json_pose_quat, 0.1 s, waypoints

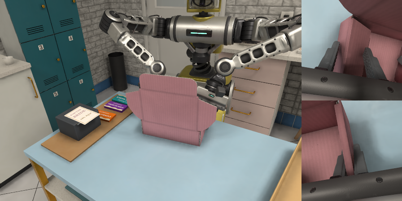R 490 -87 19, 55 2 -83, 3 -100 -1, 9. L 490 111 59, 43 -24 -87, 1 -96 27, 46. Base. Camera 1130 250 534, -77 -39 -50, -42 91 -6
{"right": {"position": [0.490, -0.087, 0.019], "rotation": [0.007, -0.957, -0.016, -0.290], "gripper": 0.009}, "left": {"position": [0.490, 0.111, 0.059], "rotation": [0.134, 0.966, 0.036, 0.217], "gripper": 0.046}, "base": [0.000, 0.000, 0.000]}

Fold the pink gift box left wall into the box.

{"right": {"position": [0.490, -0.089, 0.007], "rotation": [0.009, -0.953, -0.015, -0.301], "gripper": 0.006}, "left": {"position": [0.491, 0.112, 0.043], "rotation": [0.056, 0.960, 0.024, 0.273], "gripper": 0.033}, "base": [0.001, 0.000, 0.000]}
